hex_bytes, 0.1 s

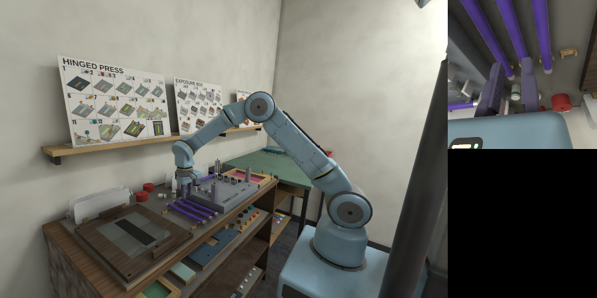R -141 368 764, 1 100 0, -62 1 -79, 22. Base. Camera 1254, 1 21 98, 100 -6 0

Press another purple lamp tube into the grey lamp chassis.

80B81A8068028027DEB01800800800
